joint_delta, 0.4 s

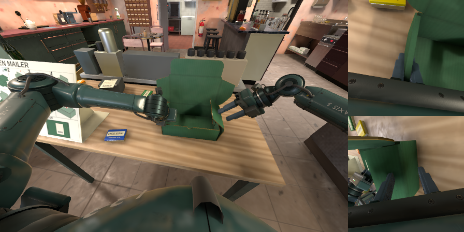R joints 76 50 -74 95 -71 65 -147, 506 -124 81, 8 66 -75, 13 -75 -65, 51. L joints 89 40 -100 121 -133 79 -90, 488 131 27, 60 4 -80, 5 -100 -1, 9. Torso joints 256. Base. Head 11 43. Camera 110 16 409, 72 15 -68, 20 -98 0

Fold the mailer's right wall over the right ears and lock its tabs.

R544433455521402507622502 L494498494499488498506491 B500500500
